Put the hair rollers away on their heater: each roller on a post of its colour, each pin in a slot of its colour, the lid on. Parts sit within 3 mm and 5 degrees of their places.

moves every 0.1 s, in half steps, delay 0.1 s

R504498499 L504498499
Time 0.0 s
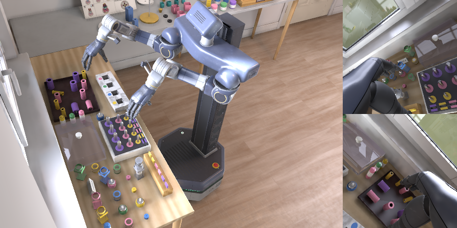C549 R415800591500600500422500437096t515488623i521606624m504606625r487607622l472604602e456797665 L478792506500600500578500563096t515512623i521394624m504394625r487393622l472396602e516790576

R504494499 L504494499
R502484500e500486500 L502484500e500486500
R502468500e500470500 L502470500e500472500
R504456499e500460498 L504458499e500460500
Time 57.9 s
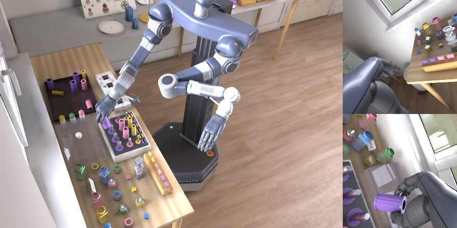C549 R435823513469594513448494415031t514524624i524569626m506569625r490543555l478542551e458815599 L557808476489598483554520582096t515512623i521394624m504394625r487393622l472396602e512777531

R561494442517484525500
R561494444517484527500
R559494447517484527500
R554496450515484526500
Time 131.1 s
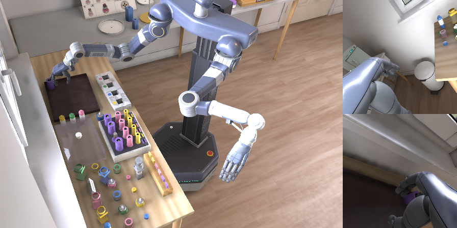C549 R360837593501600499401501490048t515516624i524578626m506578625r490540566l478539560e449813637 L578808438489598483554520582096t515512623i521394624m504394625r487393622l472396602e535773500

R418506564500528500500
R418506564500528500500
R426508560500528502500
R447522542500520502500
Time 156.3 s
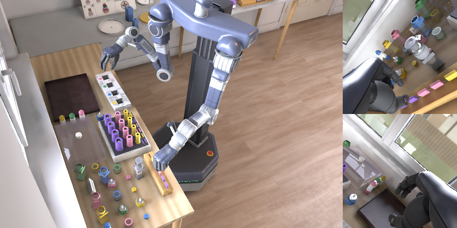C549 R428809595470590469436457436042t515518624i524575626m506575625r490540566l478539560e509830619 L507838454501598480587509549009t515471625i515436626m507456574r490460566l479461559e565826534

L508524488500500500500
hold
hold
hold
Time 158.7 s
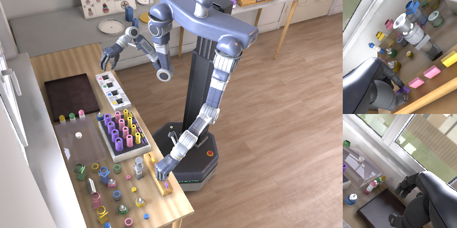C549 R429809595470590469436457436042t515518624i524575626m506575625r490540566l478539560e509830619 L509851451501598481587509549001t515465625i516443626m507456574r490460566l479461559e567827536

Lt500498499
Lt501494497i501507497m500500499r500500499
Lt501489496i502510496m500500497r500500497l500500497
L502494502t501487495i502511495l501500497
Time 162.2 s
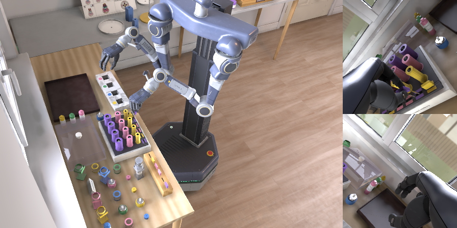C549 R428809595470590469436457436042t515518624i524575626m506575625r490540566l478539560e509830619 L469836542492597477586519547000t515463624i516446625m507455563r489457556l478458551e563829551

L502498500t503489496
L502498502498500500500
hold
L498504500498498502500
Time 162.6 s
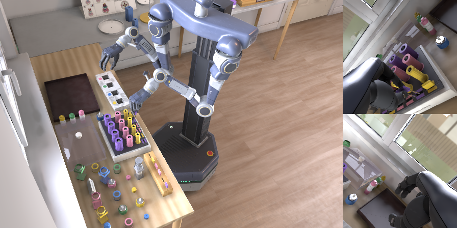C549 R428809595470590469436457436042t515518624i524575626m506575625r490540566l478539560e509830619 L470836542492597476586519547000t516463624i516446625m507455563r489457556l478458551e563829551

L491510497499496504500
L491512497499496504500
L498508498
L500508500500498502500
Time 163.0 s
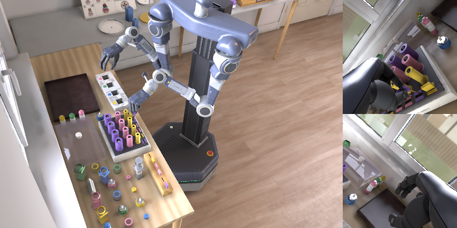C549 R428809595470590469436457436042t515518624i524575626m506575625r490540566l478539560e509830619 L468838542490596475585521549000t516463624i516446625m507455563r489457556l478458551e564830551

L502512500
L502510500
Lt501489497
hold
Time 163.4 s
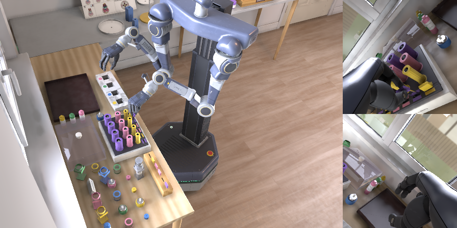C549 R428809595470590469436457436042t515518624i524575626m506575625r490540566l478539560e509830619 L468840541490596475584522549000t516463624i516446625m507455563r489457556l478458551e565830551

hold
L500508500497500505500
L500518500494500509500
L504522501491500518500
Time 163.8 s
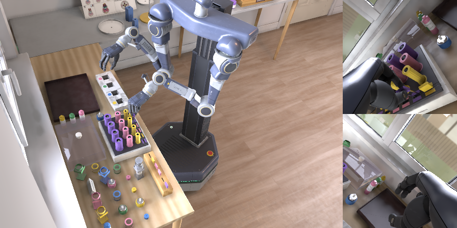C549 R428809595470590469436457436042t515518624i524575626m506575625r490540566l478539560e509830619 L467841541489596475584523549000t515463624i516446625m507455563r489457556l478458551e566830552

L504522501489500526500
L504524499487500529500
L502526500485500529500
L502522502488500524500
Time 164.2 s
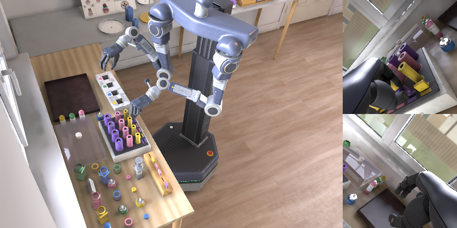C549 R428809596470590469436457436042t515518624i524575626m506575625r490540566l478539560e509830619 L467846541473591467579540547000t515463624i516446626m507455563r489457556l478458551e576831555

L503516504491500518500
L500508502496500511500
hold
hold
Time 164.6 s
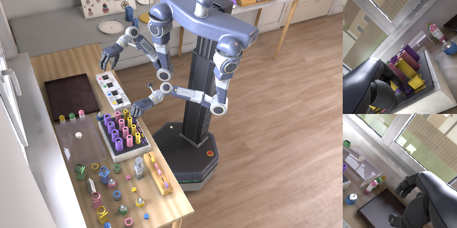C549 R429809596470590469436457436042t515518624i524575626m506575625r490540566l478539560e509830619 L467849541462584462572553544000t514462624i516445626m507455563r489457556l478458551e583831557

Lt503492498i501510497
Lt501497499i500503499
Lt500501500i500499500
Lt500502500i500499500
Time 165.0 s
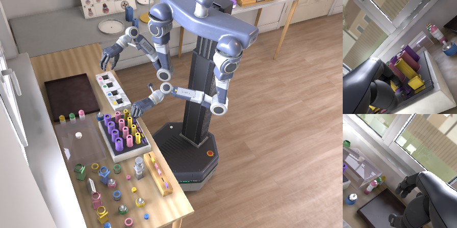C549 R429809596470590469436457436042t515518624i524575626m506575625r490540566l478539560e509830619 L467849541461584462572553544000t514462624i516444626m507455563r489457556l478458551e583831557

Lt500504500i500498499
Lt500504500i500497499
Lt501504500
L502500500t501505501
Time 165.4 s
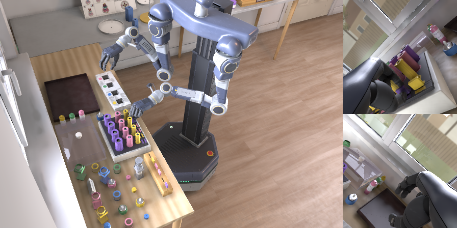C549 R428809595470590469436457436042t515518624i524575626m506575625r490540566l478539560e509830619 L467849541461584462572554544002t513464623i516440625m507455563r489457556l478458551e583831557

L502496500t501506501i500497500m500500502r500501502l500500501
L502472502t501508501i499498500m500502504r500502504
L504448501501500496500t501508501m500503505r501503505l501502505
L502436500505500485500t501501501m500502505r500501506l501501503
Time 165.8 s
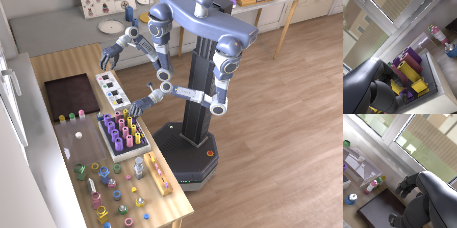C549 R428809595470590469436457436042t515518624i524575626m506575625r490540566l478539560e509830619 L467846541462584462572553544009t514471624i516437625m507456566r490459559l478459552e583831557

L502436500512500476500t501497500m499499507l501503504
L502432500513500473500t500496500m499498505r500500504l501502503
L507430493514500475500t500499500i500499500r500500502
L521458460511502482500m500500502r500500502l500500502
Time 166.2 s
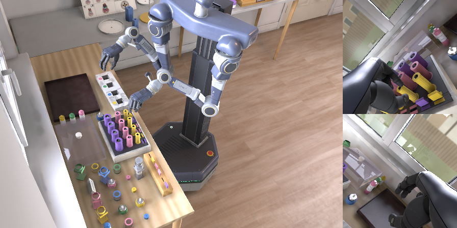C549 R428809595470590469436457436042t515518624i524575626m506575625r490540566l478539560e509830619 L468832541477592469580537548007t515469624i515437625m506456573r490460564l479462557e571831553

L537492422510502490500
L544510407509500494500
L546510404509500496500l500499501
L544512405509502496500
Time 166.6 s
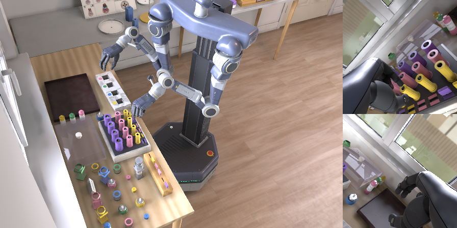C549 R429809595470590469436457436042t515518624i524575626m506575625r490540566l478539560e509830619 L475830525484596476583526549008t515470624i515436625m506457574r490460566l479462559e570831552

L544512405508502497500
L544512405508500497500
L544512405509500494500
L542512405509502494500
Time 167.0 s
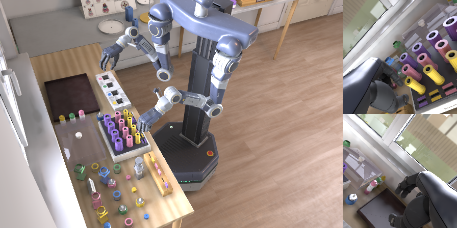C549 R428809595470590469436457436042t515518624i524575626m506575625r490540566l478539560e509830619 L485833504487598483584520550008t515470624i515436625m506457574r490460566l478461560e573831552

L542512405509502494500
L544510407509500496500
L544510407508500497500
L542512407507502495500
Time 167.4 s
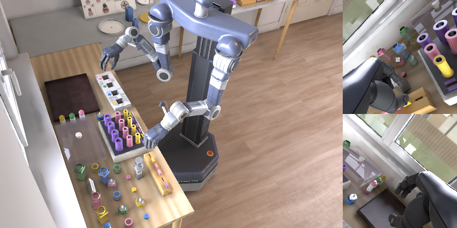C549 R428809595470590469436457436042t515518624i524575626m506575625r490540566l478539560e509830619 L494835483490599491585513551008t515470624i515436625m506457574r490460566l478461560e569830546

L539516414509502494500e488484445
L527526438
L517536469502500498500
L508524490
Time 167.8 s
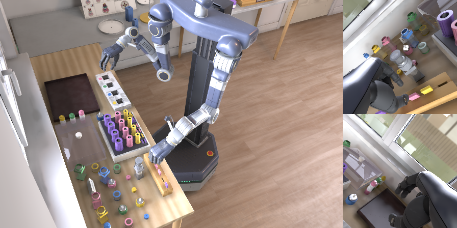C549 R428809595470590469436457436042t515518624i524575626m506575625r490540566l478539560e509830619 L501841467493600496586508550008t515470624i515436625m506457574r490460566l478461560e566827536

L502508500
L500500502
hold
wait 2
L500498502
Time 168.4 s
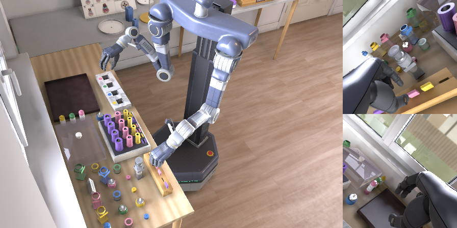C549 R429809595470590469436457436042t515518624i524575626m506575625r490540566l478539560e509830619 L501843466494600496586507550008t515470624i515436625m506457574r490460566l478461560e567827536

L499498504
hold
hold
hold
L502516500
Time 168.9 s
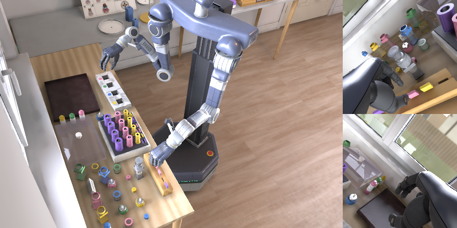C549 R428809595470590469436457436042t515518624i524575626m506575625r490540566l478539560e509830619 L501843467494600496586507550008t515470624i515436625m506457574r490460566l478461560e567827537

L502534500
L502540502
L500532502
L500520502
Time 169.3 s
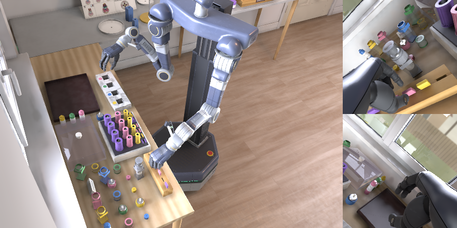C549 R429809595470590469436457436042t515518624i524575626m506575625r490540566l478539560e509830619 L501849467494600496586507550008t515470624i515436625m506457574r490460566l478461560e568828539

hold
hold
Lt500496500i500504500
Lt500495500i500505500
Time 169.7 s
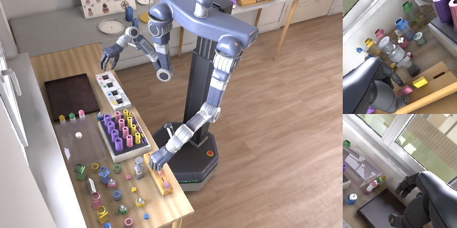C549 R428809595470590469436457436042t515518624i524575626m506575625r490540566l478539560e509830619 L501851467494600496586507550008t515470624i515436625m506457574r490460566l478461560e568828539

Lt500495500i500505500
Lt500495500i501505500
Lt500495500i501505500
Lt500499500i501505500
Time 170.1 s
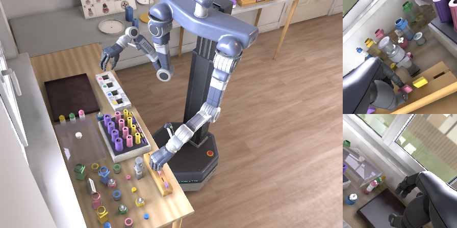C549 R429809595470590469436457436042t515518624i524575626m506575625r490540566l478539560e509830619 L501851467494600496586507550000t515464625i516442626m506457574r490460566l478461560e568828539

Lt500501500i500505500
Lt500496499i500503499
Lt501490497i501506497m500500498r500500499l501500499
Lt502485495i502509495m500500497r500500497l501500497
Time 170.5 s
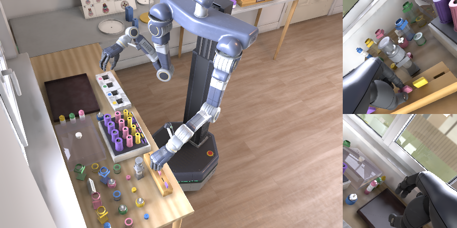C549 R428809595470590469436457436042t515518624i524575626m506575625r490540566l478539560e509830619 L501851467494600496586507550000t515464625i516446626m506457574r490460566l478461560e568828539

L502494502i502511496m500500497
L500470502t501488496m500500497r500500497l501500497
L500442500m500500497r500500497l501500498
L500418502i502512495m500500497l500500498
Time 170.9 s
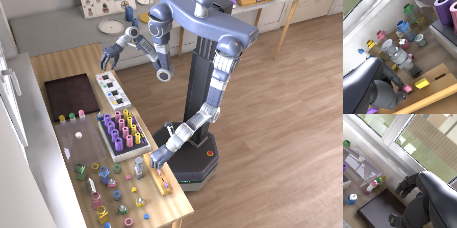C549 R429809595470590469436457436042t515518624i524575626m506575625r490540566l478539560e509830619 L501849467494600496586508550000t515462624i516445626m506457571r490460563l479461557e568828539

L498406511m500500497r500500497l500500498
L488416535500500502500
L477438561m500500497r500499497l500499498
L470472581499500504500
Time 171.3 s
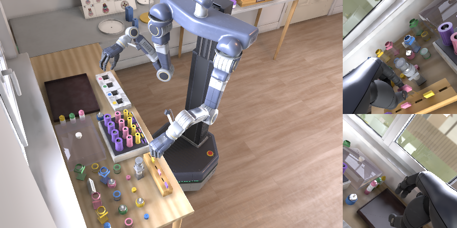C549 R429809595470590469436457436042t515518624i524575626m506575625r490540566l478539560e509830619 L499829471493600496586509550000t515462624i517445625m506456567r490460559l479461554e564826533

L464500592m500500497r500499498l500499498
L463514596499502504500
L463516596499502504500
L464516596499500504500m500499498r500499499l500499499
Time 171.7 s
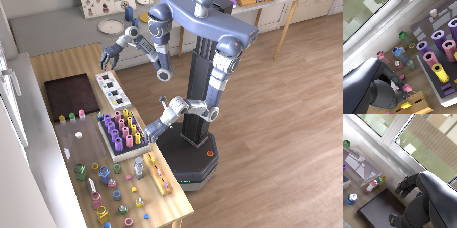C549 R428809595470590469436457436042t515518624i524575626m506575625r490540566l478539560e509830619 L491829491490599495586512550000t515462624i517445625m506456564r490459557l478459552e566828541

L464516596499500504500
L463516596499502504500
L463514596499502504500r499499499
L464514594499500504500
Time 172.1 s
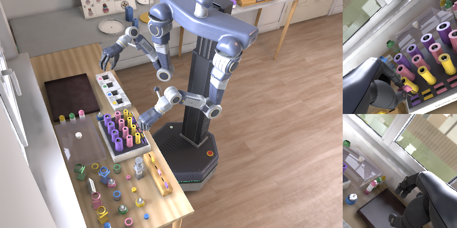C549 R428809595470590469436457436042t515518624i524575626m506575625r490540566l478539560e509830619 L482833512487599493586515549000t515462624i517445625m506455562r490458556l478458551e571830550

L465514590499500504500
L471514576
L480510557498502502500
L491504528
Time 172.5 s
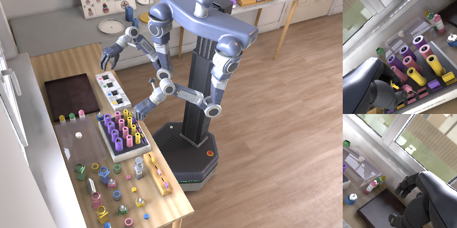C549 R428809596470590469436457436042t515518624i524575626m506575625r490540566l478539560e509830619 L475836530485599492586517549000t515462624i517445625m506455562r490457556l478458551e572831552

L499500508
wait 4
L502500500
hold
hold
hold
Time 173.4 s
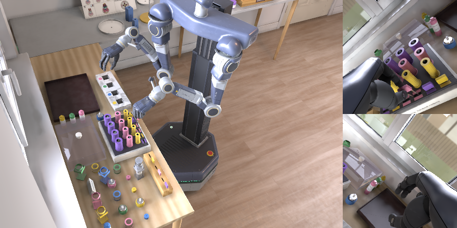C549 R428809595470590469436457436042t515518624i524575626m506575625r490540566l478539560e509830619 L474836532484598492586518548000t515462624i517445625m506455562r490457556l478458551e572831552

L498506500498496502500
L492512499497496505500
L494510499499498504500
L498506498
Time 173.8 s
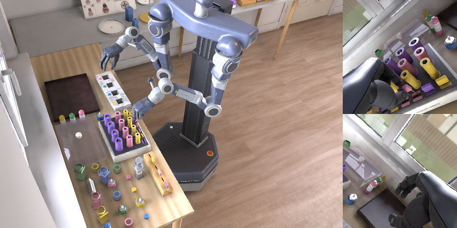C549 R428809595470590469436457436042t515518624i524575626m506575625r490540566l478539560e509830619 L473838532482598491585520549000t515462624i517445625m506455562r490457556l478458551e573831553

L500508500
L502512500
L502508502
L502502500
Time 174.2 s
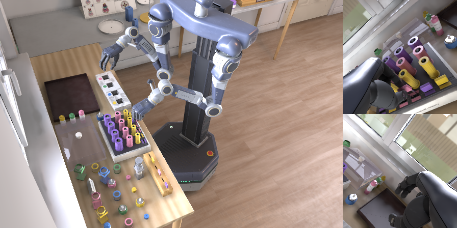C549 R428809595470590469436457436042t515518624i524575626m506575625r490540566l478539560e509830619 L473840532482598491584520550000t515462624i517445625m506455562r490457556l478458551e574831553

hold
hold
L502508502497500505500
L502518502496500509500
L502522502491498518500
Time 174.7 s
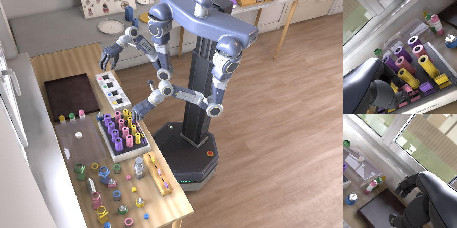C549 R428809595470590469436457436042t515518624i524575626m506575625r490540566l478539560e509830619 L473842532480597490584523549000t515462624i517445625m506455562r490457556l478458551e575831554

L502522500489498526500
L502524502487500529500
L504526499485500529500
L502522500486500525500
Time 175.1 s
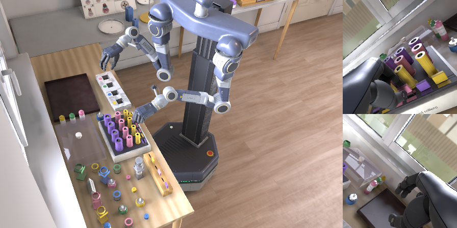C549 R429809596470590469436457436042t515518624i524575626m506575625r490540566l478539560e509830619 L472847531463591481578541547000t515462624i516444625m506455562r490457556l478458551e586831560

L502516502491500518500t503490497
L500508502496502511500
hold
hold
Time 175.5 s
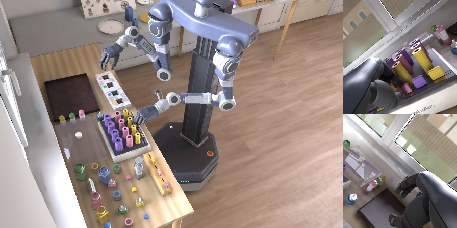C549 R429809596470590469436457436042t515518624i524575626m506575625r490540566l478539560e509830619 L472850531453585477573552544000t515461624i516444626m506455562r490457556l478458551e593830564

Lt502492498i501510497
Lt500497499i500503499
Lt500501500i500499500
Lt500503500i500499500
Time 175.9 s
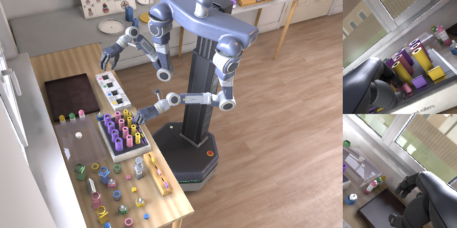C549 R429809595470590469436457436042t515518624i524575626m506575625r490540566l478539560e509830619 L472850531453585477573552544000t515461624i516442626m506455562r490457556l478458551e593830564

Lt500504500i500498499
Li500497499
Lt501503500
Lt501503500
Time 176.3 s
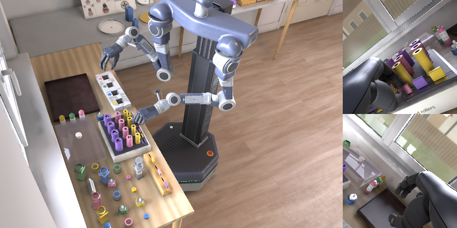C549 R428809595470590469436457436042t515518624i524575626m506575625r490540566l478539560e509830619 L472849531453585477573553544002t515464624i516439625m506455562r490457556l478458551e593830564

L502496502t501505500i500499500m500500502r500501502l500501501
L502470502500500498500t500506501i499499500m500500504r500501504l500501504
L502444502501500496500m500501508l500501503
L502434500507498484500t500501501m500500505r500501506l501501505
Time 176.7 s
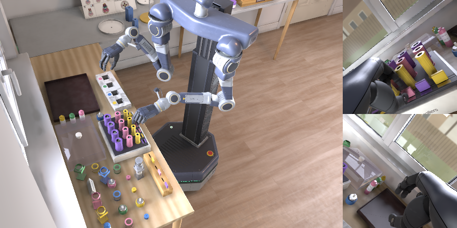C549 R428809595470590469436457436042t515518624i524575626m506575625r490540566l478539560e509830619 L472845531454585477573552544008t515469624i516437625m506456565r490458559l478459553e592830564

L502438500513498473500t500499500m500500503
L504434497513500471500m500500502r500501505l500500503
L510434486510502474500t500501500i500499500r500500502l500500502
L524464453505500481500t500501500m500500502r500500502
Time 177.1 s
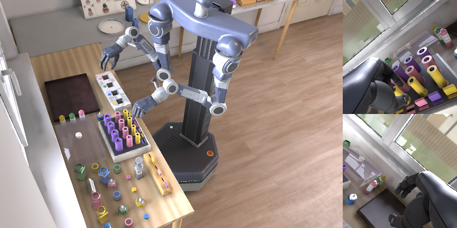C549 R428809595470590469436457436042t515518624i524575626m506575625r490540566l478539560e509830619 L473831530470594484581534548007t515469624i515437625m507456570r490460564l478460557e580831557

L538502420499500484500m500500502
L544518407496500487500m500500502l501500501
L544520405494498487500m500500502
L544522405494498487500m500500502
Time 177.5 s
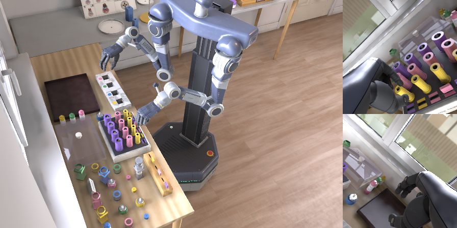C549 R429809595470590469436457436042t515518624i524575626m506575625r490540566l478539560e509830619 L481831513481597483584525548009t515470624i515436625m507456572r490460566l478460559e575831553

L542520405494498489500l500501501
L542520405494498489500
L542520405496498487500
L542520405496500487500
